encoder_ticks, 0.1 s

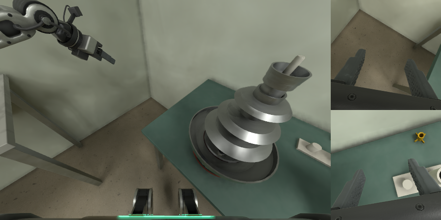R joints 84 105 -84 103 -117 65 53, 360 -637 210, 39 -45 -80, -75 -66 0, 69. L joints 101 57 -92 93 -92 57 13, 590 256 282, 59 -27 -76, -42 -91 0, 64. Torso joints 340. Base. Head 0 49. Camera 118 0 490, 66 0 -75, 0 -100 0
3002,3245,1087,3224,716,2792,2656,69,3194,2700,1001,3103,997,2700,2194,64,340,0,0,2048,2048,2601

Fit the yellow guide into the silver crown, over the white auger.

2964,3187,1046,3115,654,2775,2797,69,3194,2700,1001,3103,997,2700,2194,64,340,0,0,2048,2049,2601
